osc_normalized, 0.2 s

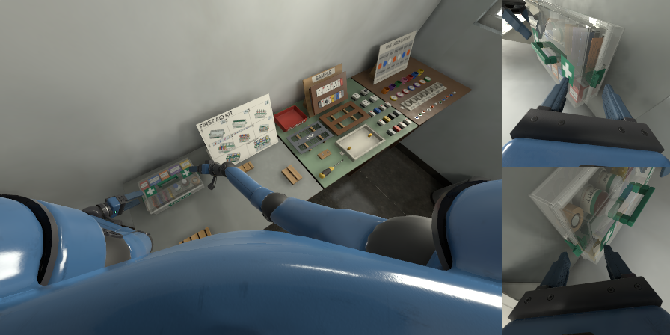R 517 277 73, 29 82 -50, -34 58 74, 64. L 363 544 81, 60 -48 -65, -35 57 -74, 64. Base. Camera 95 -2 876, 47 -2 -88, -3 -100 0

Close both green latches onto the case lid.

[0.024, -0.037, 0.056, 0.000, 0.000, 0.000, -0.58, -0.001, 0.001, 0.115, 0.000, 0.000, 0.000, -0.50, 0.000, 0.000, 0.000]
